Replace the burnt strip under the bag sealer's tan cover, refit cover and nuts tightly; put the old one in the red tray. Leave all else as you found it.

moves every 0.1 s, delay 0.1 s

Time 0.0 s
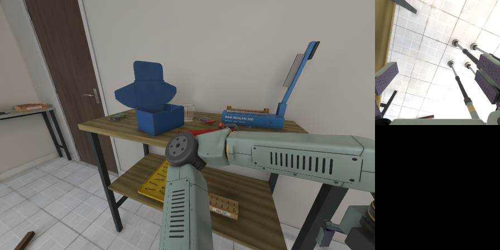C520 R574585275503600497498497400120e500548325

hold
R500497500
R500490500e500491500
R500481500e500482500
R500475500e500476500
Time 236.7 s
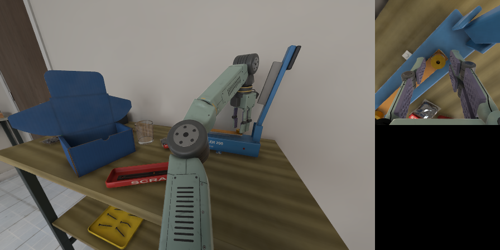C520 R558547379509599510549504413047e500536318

R479486487506484497500
R473487483507484497500e456496491
R472487482507484497500e458499490
R472487482507484496500e460499488
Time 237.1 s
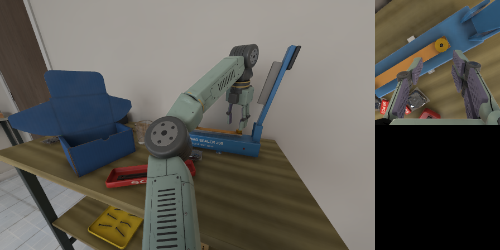C520 R549541374510597521569509428050e484534315

R472487482507485496500e462498485
R471487481507485495500e464497483
R473487482507485495500e467498482
R475488484506486495500
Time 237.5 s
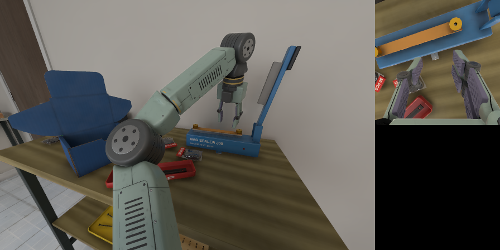C520 R538536366510593534584511446050e468534308

R479490487505489496500
R487495492503494497500
hold
hold
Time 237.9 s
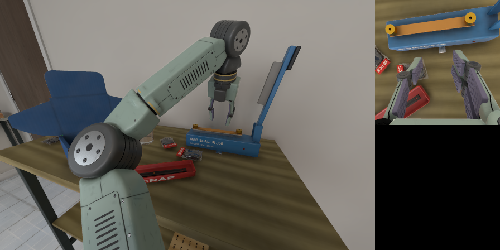C520 R530533361510590542590509458050e461534303

R501500501499500501500
hold
hold
hold
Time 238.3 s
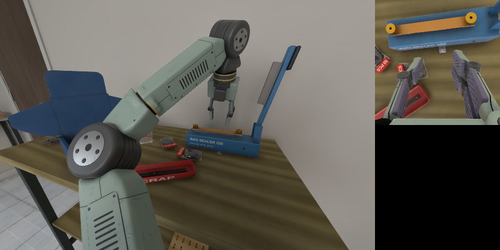C520 R531533362510591541590509458050e462533303

hold
hold
hold
hold
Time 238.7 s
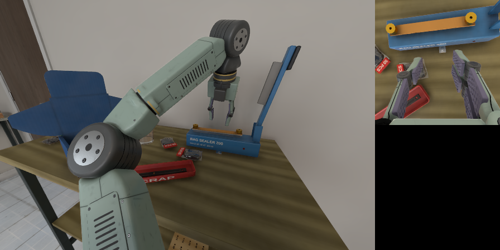C520 R531533362510591541590509458050e462533303

hold
hold
hold
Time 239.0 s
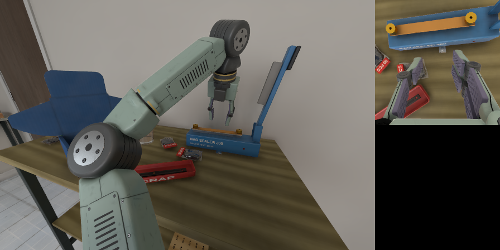C520 R531533362510591541590509458050e462533303

hold
hold
hold
hold
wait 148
done
